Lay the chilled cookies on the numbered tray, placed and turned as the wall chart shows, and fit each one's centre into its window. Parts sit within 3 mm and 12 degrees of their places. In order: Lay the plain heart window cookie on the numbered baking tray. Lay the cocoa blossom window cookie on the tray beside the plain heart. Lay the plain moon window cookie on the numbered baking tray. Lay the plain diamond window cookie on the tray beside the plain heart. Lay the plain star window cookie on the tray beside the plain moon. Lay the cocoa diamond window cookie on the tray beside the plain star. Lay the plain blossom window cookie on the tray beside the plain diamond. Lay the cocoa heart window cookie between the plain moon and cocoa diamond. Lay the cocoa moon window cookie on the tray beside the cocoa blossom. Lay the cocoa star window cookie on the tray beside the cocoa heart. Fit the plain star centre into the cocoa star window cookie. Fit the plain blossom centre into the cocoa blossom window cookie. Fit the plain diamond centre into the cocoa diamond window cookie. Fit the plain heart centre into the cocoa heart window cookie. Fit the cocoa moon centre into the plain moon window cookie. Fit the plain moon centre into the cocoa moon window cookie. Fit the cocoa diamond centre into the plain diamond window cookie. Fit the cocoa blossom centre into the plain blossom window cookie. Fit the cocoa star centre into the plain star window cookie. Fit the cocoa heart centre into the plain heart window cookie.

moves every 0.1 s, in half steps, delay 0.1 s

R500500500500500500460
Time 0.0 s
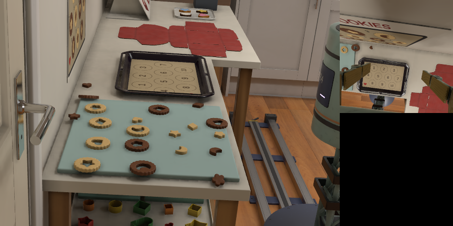C523 R465580701500600500498500600176e557424682

R499502488500498500460
R502508470500496500460
R502516442500494500460
R502522418500492500460
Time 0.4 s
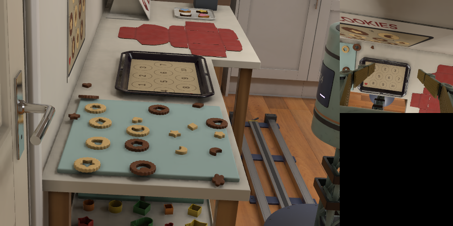C523 R465582695500600500496500600139e557424679

R503526400500490500460
R503528392500488500460
R505528391500488500460
R504530389498488500460
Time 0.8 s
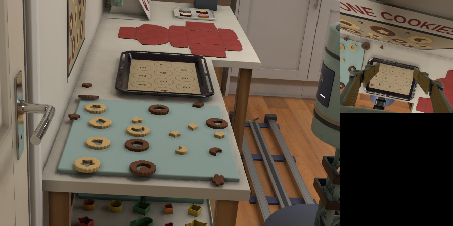C523 R466588670500600501487499599104e554425667

R505530391498488500460
R503530392496488500470
R502530390496488500500
R503528392496488500500
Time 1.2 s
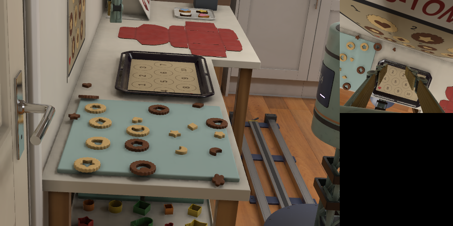C523 R467594650500600501480499598067e552427655

R502528390498488500500
R503530392498488500500
R502530390496488500500
R503528392496488500500
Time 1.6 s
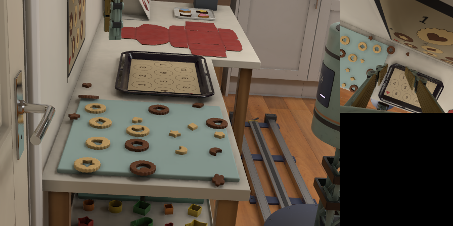C523 R468600627500600502471498596067e549431642

R503528392496488500500
R501530392496488500500
R500530390496488500500
R502530390496488500500
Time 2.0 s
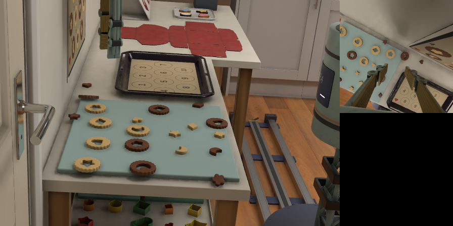C523 R468606604501600501463499593067e546437628

R500530390496488502500
R501528392496488502500
R501528392496488502500
R501530392496488500500
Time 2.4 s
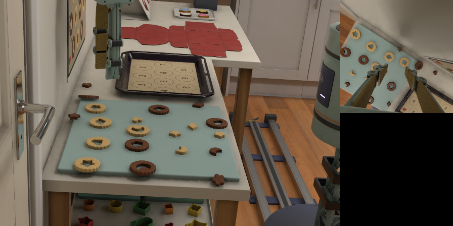C523 R469612581500600501455499589067e545444614

R500530390496488500500
R498530390496490500500
R501536394498490502500
R499546400498488502500
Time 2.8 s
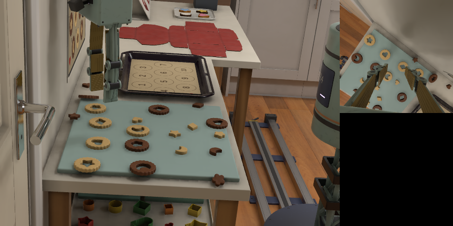C523 R469619559501600502448499585067e543453599

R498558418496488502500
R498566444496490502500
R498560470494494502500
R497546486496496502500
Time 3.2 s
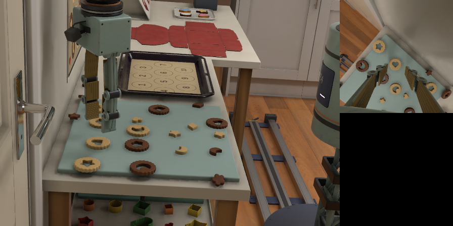C523 R469631545501600502442499582067e540464589

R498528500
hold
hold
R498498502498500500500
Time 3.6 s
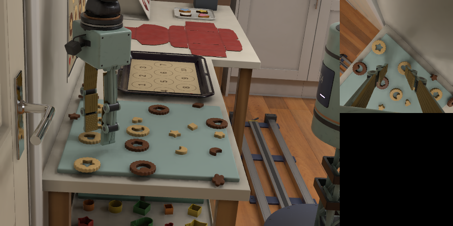C523 R469635545500600501441499581067e539466589

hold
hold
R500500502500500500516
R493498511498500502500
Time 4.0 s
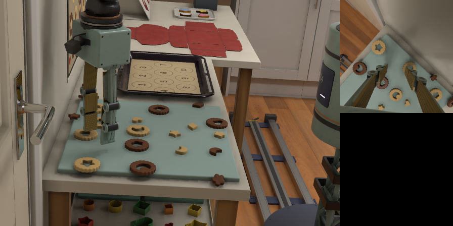C523 R469635546500600500441500581067e539466589

R483496521496500504500
R474492534494500506500
R473494538495502508500
R478504530496500506500
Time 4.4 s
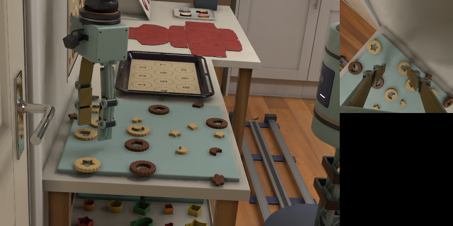C523 R464634552496600497442500581083e538463594

R489514515
R496514502500498502500
R500504500500500502500
hold
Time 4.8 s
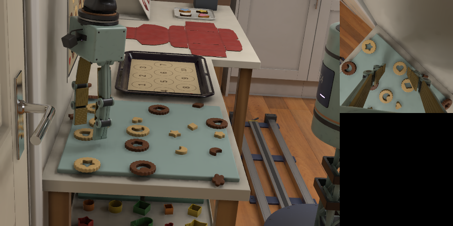C523 R463636553494600496441500581083e537464596

hold
R496502504498502502484
R491504511
R489506515498502504500
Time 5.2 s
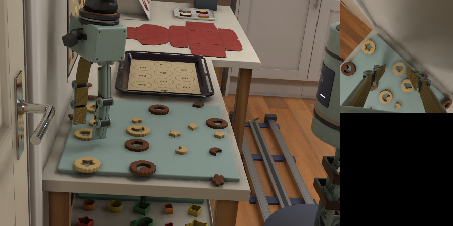C523 R462636554493600495442500581076e536464596

R491506513498502504500
R495506508
R496508504
R500512500
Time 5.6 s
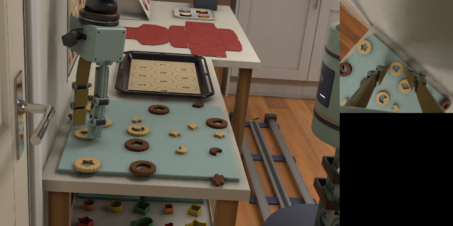C523 R461638556492600494443500582067e536464598

R500510500
R500506500
hold
R500500500498500500485
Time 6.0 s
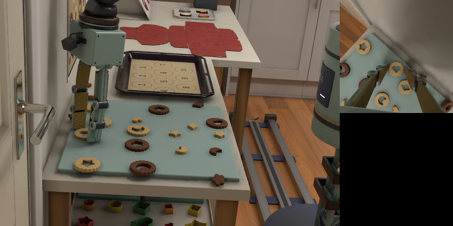C523 R461639556492600495443500582067e535465597

hold
hold
hold
hold
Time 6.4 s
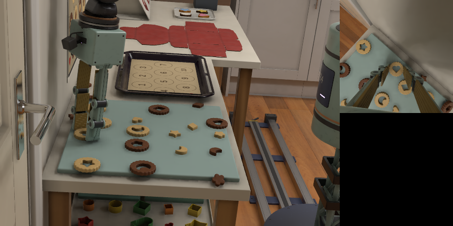C523 R461639556492599494443500582055e535465598

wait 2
R500492500
R502480504
R507466518500504502500
R515462537500508502500
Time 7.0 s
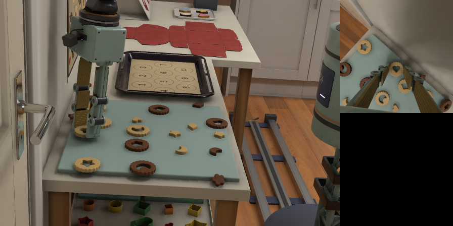C523 R461635558491599494443500582055e537462599

R523468567502512502500
R528480590502516500500
R531492604502518498500
R533498608504520498500
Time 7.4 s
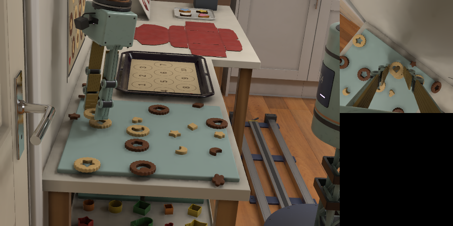C523 R466631575489599495453499588055e540452608

R533498608504520498500
R533500608504520498500
R532500610504522496500
R533502608504522496500
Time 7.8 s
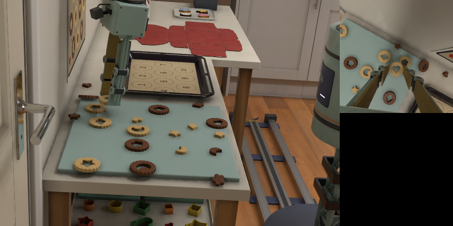C523 R473630597489599497466499594055e540446621

R533500608504522498500
R531500608504522498500
R531500608504524498500
R531502608502524498500
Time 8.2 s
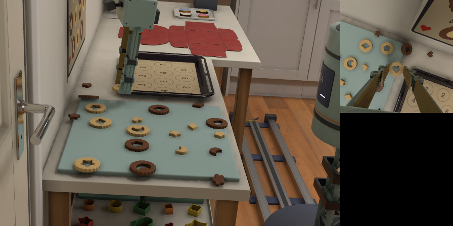C523 R480631620489599499482499598055e541441633

R533500608502524500500
R533500608502524500500
R531504606502524498500
R529508602500526498500
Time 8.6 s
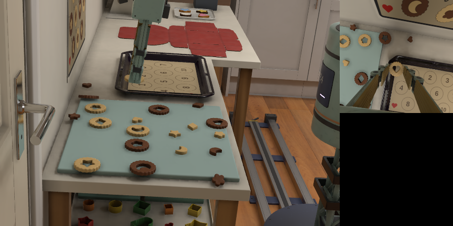C523 R486631642488599500499500600055e541438648

R524518589500522498500
R517528569502518498500
R507532540502512498500
R499532516502506496500
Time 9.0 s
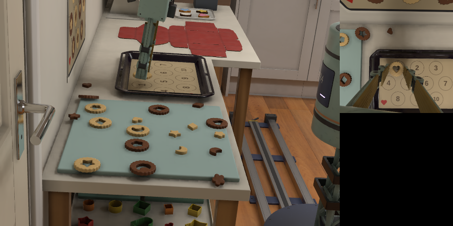C523 R490636657489599500513501599055e538440658

R498518504
hold
hold
hold
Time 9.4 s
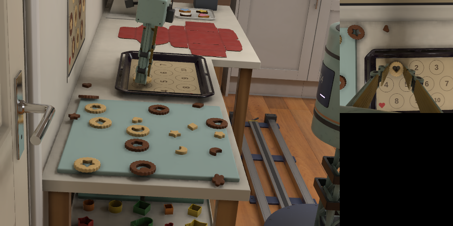C523 R490638657490599501513500599055e536442658

R500510500
R502516500
R500518500
R502512500
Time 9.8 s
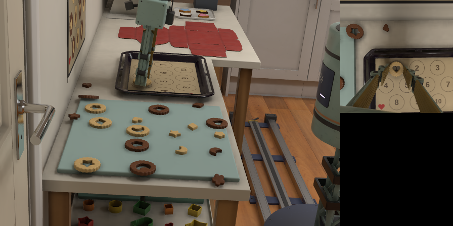C523 R490641657490600501513500599055e534444658

R500506500500502502500
R500502500500502502506
R500500500500500500500
hold
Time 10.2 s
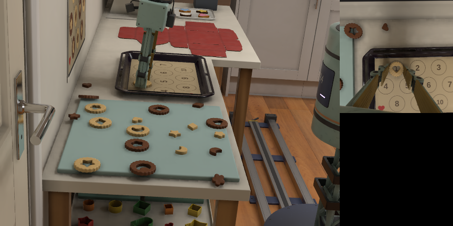C523 R490642657490599501514500599055e534445658

hold
hold
hold
R500490500
R502480496500500500506
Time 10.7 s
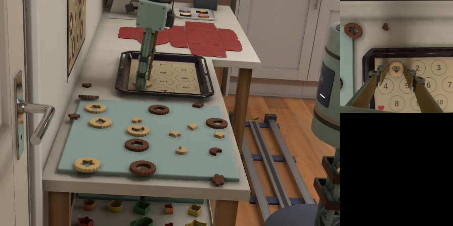C523 R490641657490599501514500599061e534444658

R503464482502494500500
R503460462502484500500
R503464430502474498500
R501478404504466496500
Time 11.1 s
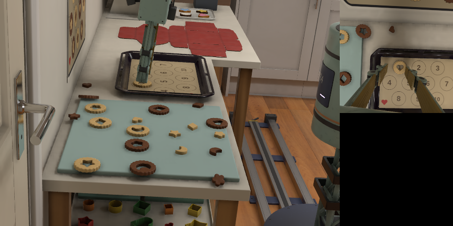C523 R491633650489599501503499600067e540438652

R500492386504462494500
R500498382504462494500
R500500384502462496500
R500502382500462496500
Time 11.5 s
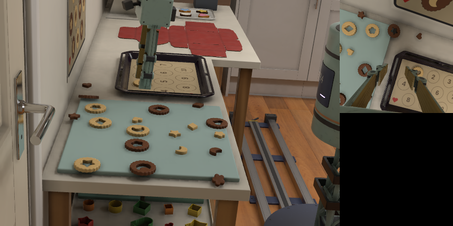C523 R491632626493600503476495597067e542439634

R500500384500464494500
R500502384500464494500
R500502382498464496500
R500500382496464498500
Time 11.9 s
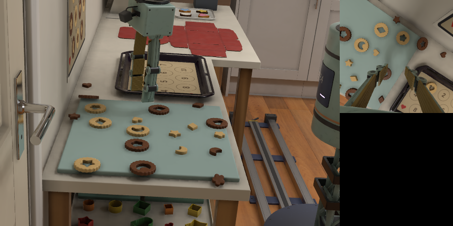C523 R491632601496600503451495587067e544442618

R500500384496464496500
R498502384498466496500
R498502384496466498500
R498500382496468498500
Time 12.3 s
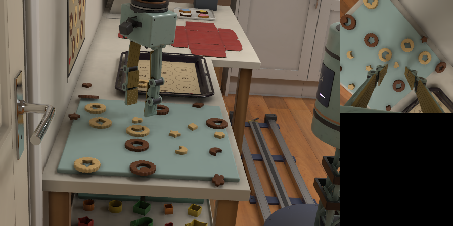C523 R491632577497600503431496572067e547447603

R500500384496468498500
R498504386494468498500
R499506398494472498500
R498510416494476498500
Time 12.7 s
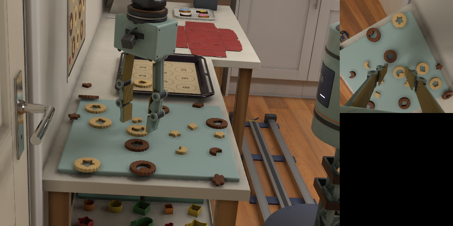C523 R491632554499600502416498555067e550452591

R498518444496484498500
R500520472496490498500
R499516490
hold
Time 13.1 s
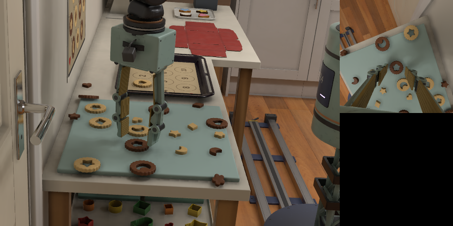C523 R491636545500600501412500547067e549457586

hold
hold
R500508500
R500514500
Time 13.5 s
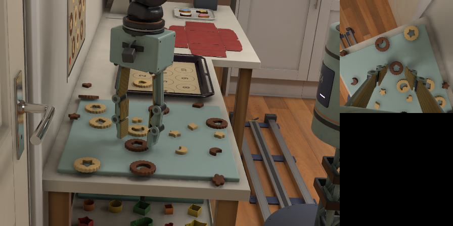C523 R491636546500600500412500547067e548457586

R500516500
R500512500
R500508500
hold
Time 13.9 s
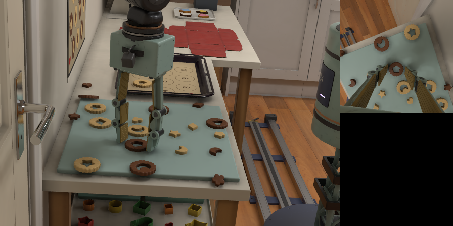C523 R491639545500600500412500547067e547459585

hold
R500500500500500500486
hold
hold
hold
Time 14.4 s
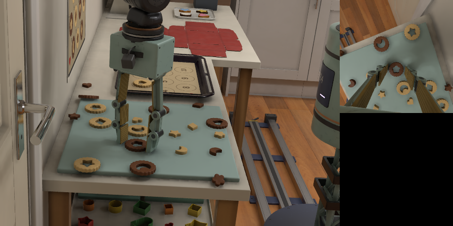C523 R491639546500600500412500547055e547459585

hold
hold
R502490500
R502480504
R503468518
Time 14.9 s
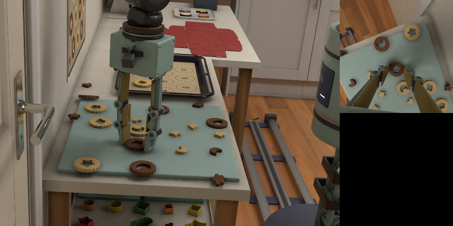C523 R491637546500600500412500547055e548457586

R505466538
R511472567
R514484591500498498500
R515494607
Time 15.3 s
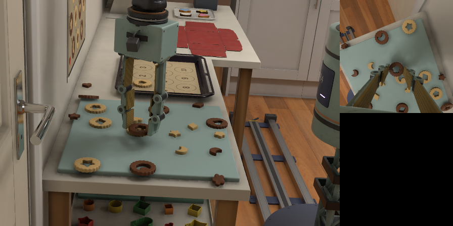C523 R493632558499600499412500547055e549450595

R517496609
R517498609
R517500609504498500500
R517500607
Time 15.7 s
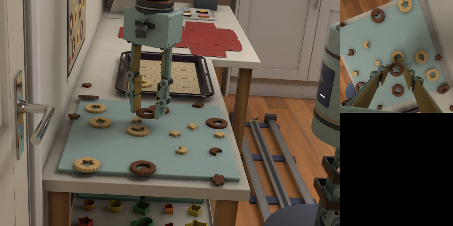C523 R496632581499600498411500546055e548444608

R519500607
R517500609
R515500609504498498500
R517498607
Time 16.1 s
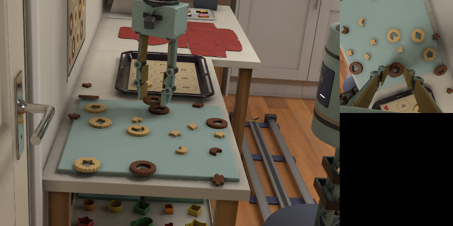C523 R500632604499600499411500545055e546439622

R517502607
R517502607
R517500609
R517502607504498498500
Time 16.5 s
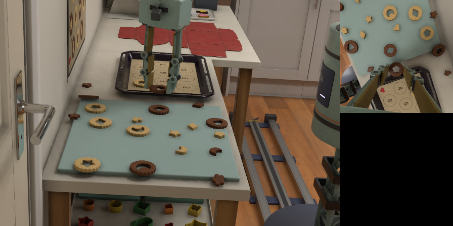C523 R504632626499600499410500545055e544437637

R515506603
R514518587
R511526569
R507530540
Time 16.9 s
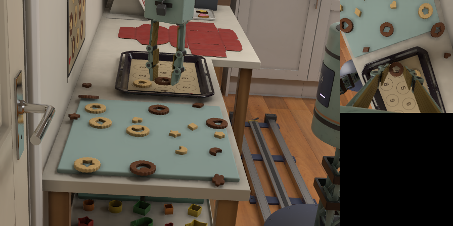C523 R506635645500600499410501544055e541437650

R501528518
R498518502
R498508500502498500500
hold
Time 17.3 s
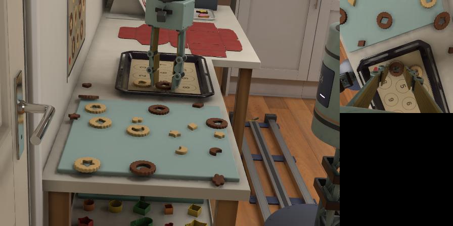C523 R506639647500600500410501543055e538441650

hold
R500508500
R500516500500502500500
R500518498
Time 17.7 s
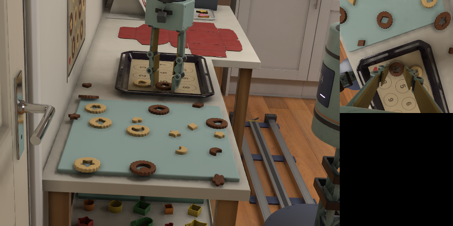C523 R506640647500600500410500543055e537442650

R500512498
hold
R500504500500500502506
hold
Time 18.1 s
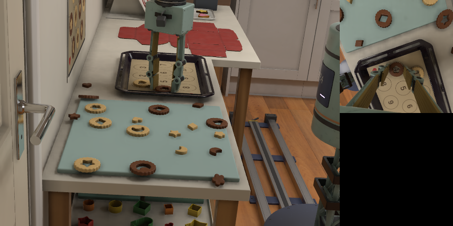C523 R506642647500600500410500544055e536443650

R500500500500500500500
hold
hold
hold
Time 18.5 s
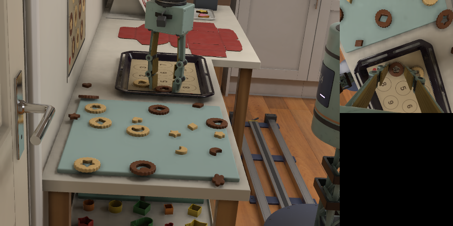C523 R506642647500600500410500544061e536443650

R500492500
R500480498500500500506
R497464486500504500500
R494458468500508500500
R488462437500512500500
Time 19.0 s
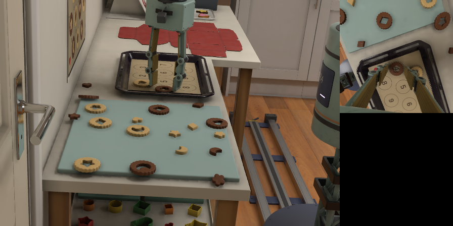C523 R506637645500600500411500546067e541438648

R482476409500514500500
R479488391500516498500
R476496389500516498500
R477500391498516500500
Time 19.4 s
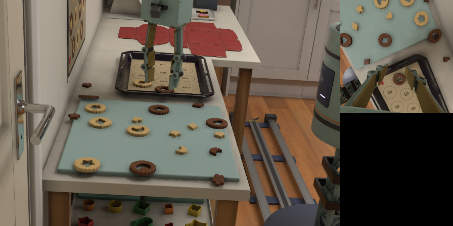C523 R503632626500600501416500555067e544438633

R478502389498516500500
R478502389496516500500
R476502387496516502500
R479500391496516502500
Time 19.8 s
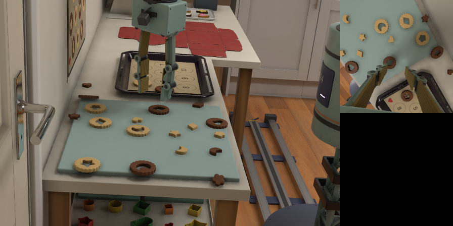C523 R498632603501600502424499564067e545442618

R478500389496516500500
R477502391496516500500
R479504393496514500500
R481506405496512502500
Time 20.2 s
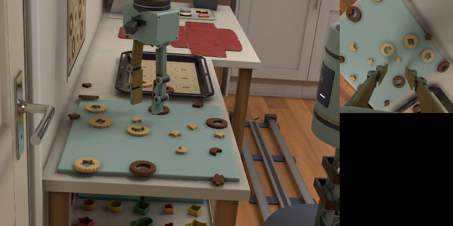C523 R494632580501600502432499573067e546447605

R485510423496512502500
R489518451
R494520474496504502500
R497516492
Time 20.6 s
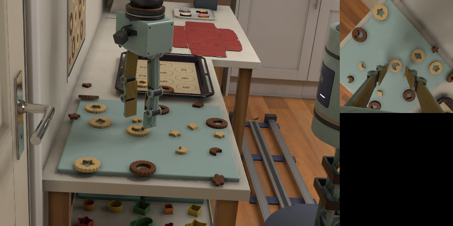C523 R491635566500600502437499578067e546452597

hold
hold
R500500500498500500500
hold
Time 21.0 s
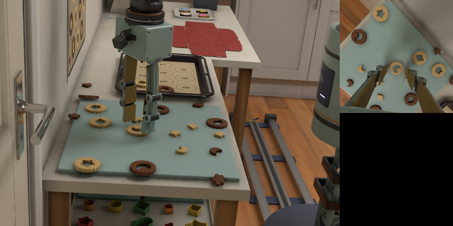C523 R491636566500600501437499578067e546452597

hold
R500508502
R500514502
R500516500
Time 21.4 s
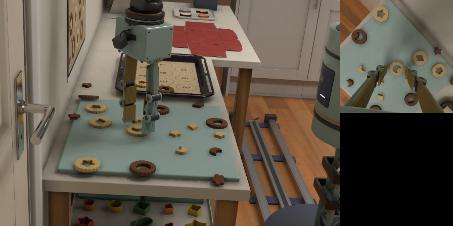C523 R491637566500600500437500578067e545453597

R500512500
hold
R500504500
hold
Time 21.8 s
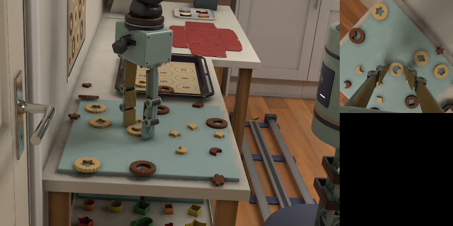C523 R491639566500600500437500578067e544454597

R500500500500500500486
R500500500
hold
hold
